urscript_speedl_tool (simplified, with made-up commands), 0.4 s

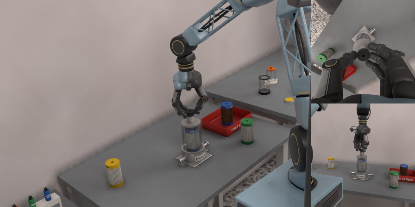R 59 734 1486, 1 100 -1, -100 1 6, 34, tips 0 -28 176, 30 22 177, 0 29 179, -30 20 177. Camera 966, -5 42 91, 99 11 0

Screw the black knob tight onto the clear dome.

speedl(in_tool([0.000, 0.001, 0.001, 0.02, 0.00, 1.73]), a=5)
rq_move(223)
set_thumb([0.000, 0.000, 0.000])
set_index([0.000, -0.005, -0.003])
set_middle([0.000, -0.004, -0.002])
set_ring([0.000, 0.000, 0.000])
